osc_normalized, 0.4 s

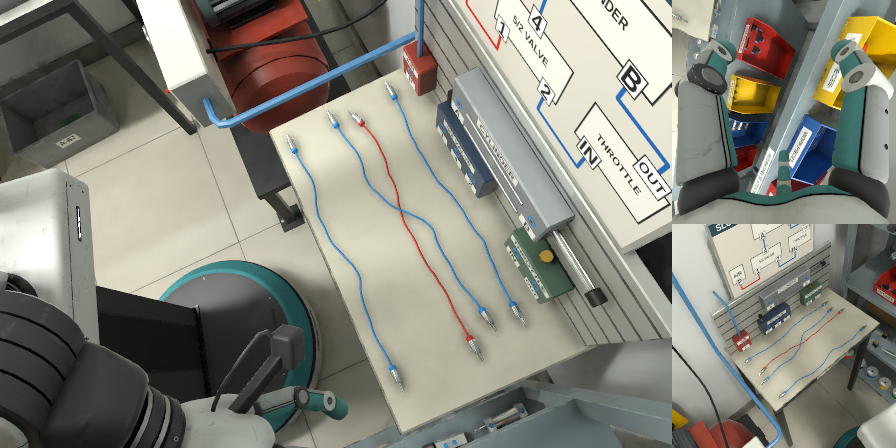R 484 -266 477, 40 -54 -74, -36 -83 42, 156, tips 0 -86 147, 82 -27 147, 51 70 147, -51 70 147, -82 -27 147. Camera 594 -171 884, -8 31 -95, 96 -23 -16

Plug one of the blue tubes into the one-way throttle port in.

[0.211, 0.316, -0.288, 0.161, -0.081, 0.238, -0.61, 0.000, 0.056, 0.001, -0.080, 0.032, 0.002, -0.050, -0.071, 0.002, 0.050, -0.071, 0.002, 0.080, 0.032, 0.002]
